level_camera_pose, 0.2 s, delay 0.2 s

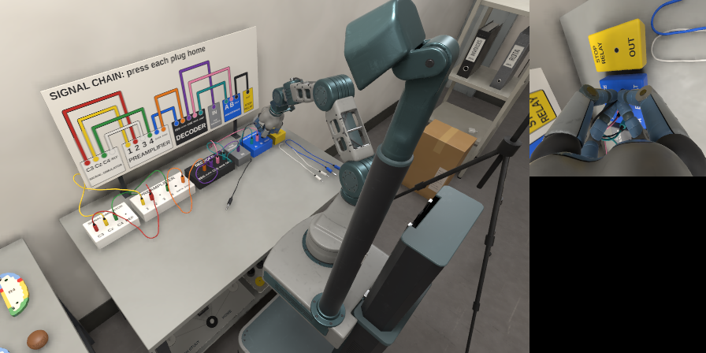R 46 878 1198, -25 90 36, -22 31 -93, 2, tips 0 -12 157, 11 0 157, 0 9 155, -14 0 153. Base. Camera 965, 4 70 72, 100 -6 0
R511720549475590536478531407002t500500500i500500500m500500500r500500500 B500500500

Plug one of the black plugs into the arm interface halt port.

R512717548475590536478531407025t500490501i510500501m500513502r492500505
